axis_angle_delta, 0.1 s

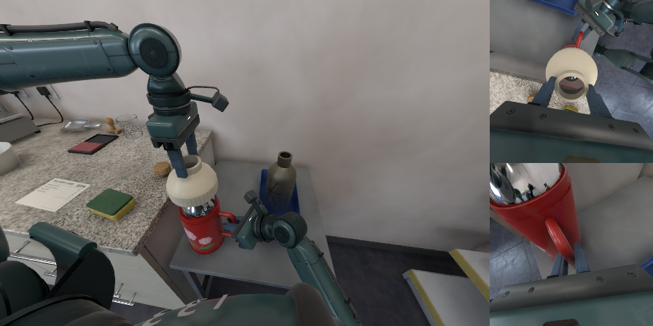R 365 159 100, 18 80 -57, 97 -22 0, 13. L 349 239 330, 0 1 -100, -98 -21 -1, 58. Base. Head 18 38. Camera 111 27 556, 75 24 -61, 31 -95 0

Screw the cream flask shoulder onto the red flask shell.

right position: 0.0 0.0 0.0; rotation: -0.25 0.96 -0.11 0.4; gripper: 0.0
left position: 0.0 0.0 -3.3; rotation: -0.98 -0.02 0.18 0.3; gripper: 4.4
base: 0.0 0.0 0.0
